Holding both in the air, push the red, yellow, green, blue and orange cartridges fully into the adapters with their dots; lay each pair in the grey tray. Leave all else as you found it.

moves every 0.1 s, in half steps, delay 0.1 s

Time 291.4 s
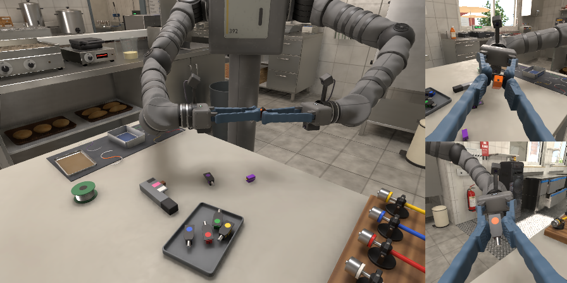C529 R529567401600502509509483402018e451547476 L530568401400500490490517598028e647529460

R462510487503506505500
R440524466511518517500
R428538433523536530500
R427546407534556542500
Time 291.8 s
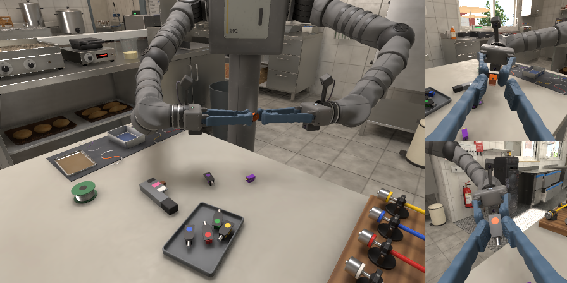C529 R522569397600507503504488401018e448546477 L530568401400500490490517598028e647529460

R431548395539570546500
R436546396539580546500
R444540400535584541500
R449536407531584535500
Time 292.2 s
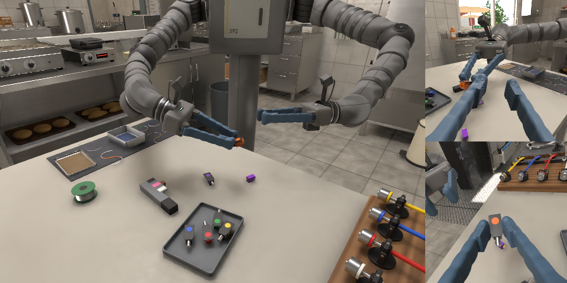C529 R511578380588537470465506406018e437544480 L530568401400500490490517598028e647529460

R454530415524578528500
R458530424519572524500e494452480
R458532424515572522500e518464473
R459538422513572520500e541476465
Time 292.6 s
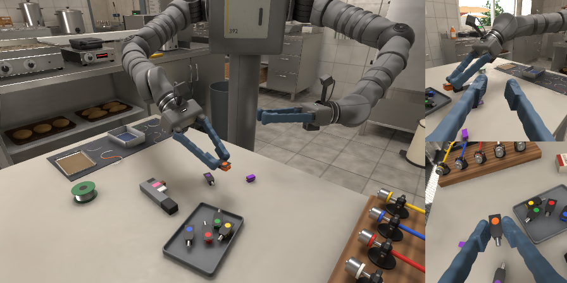C529 R502584366559557443426509433018e432537480 L530568401400500490490517598028e647529460

R457542418511574519500e566486458
R458552424507568517500e580492458
R464560433503560515500
R475562456500542510500
